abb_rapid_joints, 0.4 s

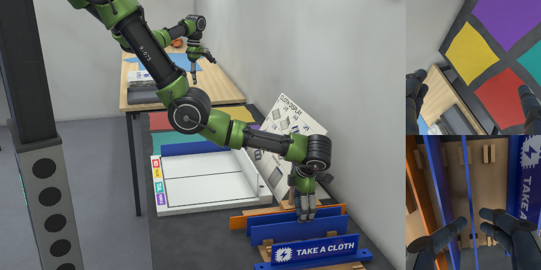R joints 37 25 54 33 -90 69, 513 -485 98, -3 -8 -100, -34 -94 8, 17, tips 0 -18 146, 12 17 146, -12 16 146. L joints 19 41 60 0 -110 -1, 714 437 294, 48 16 -87, -82 -27 -50, 126, tips 0 75 145, 12 -74 147, -12 -74 147. Torso joints 837. Base. Camera -207 -1196 795, 44 80 -41, 87 -49 -2
T_ROB_R: MoveAbsJ [37.2,24.6,53.8,33.4,-90.3,69.0], vmax, fine, tool0;
T_ROB_R: g_MoveTo 17.3;
T_ROB_R: Set_thumb [0.0,-17.8,145.7];
T_ROB_R: Set_index [11.5,16.8,146.4];
T_ROB_R: Set_middle [-11.5,16.4,146.2];
T_ROB_L: MoveAbsJ [19.0,40.5,60.1,-0.1,-110.5,-1.0], vmax, fine, tool0;
T_ROB_L: g_MoveTo 126.1;
T_ROB_L: Set_thumb [0.0,75.2,145.4];
T_ROB_L: Set_index [11.5,-74.1,146.5];
T_ROB_L: Set_middle [-11.5,-74.1,146.5];
Set_torso [837.4];
Set_base [0.0,0.0,0.0];

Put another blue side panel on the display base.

T_ROB_R: MoveAbsJ [37.2,26.5,46.2,33.5,-85.4,65.8], vmax, fine, tool0;
T_ROB_R: g_MoveTo 17.4;
T_ROB_R: Set_thumb [0.0,-17.8,145.8];
T_ROB_R: Set_index [11.5,16.9,146.3];
T_ROB_R: Set_middle [-11.5,16.5,146.2];
Set_base [0.1,0.0,0.0];
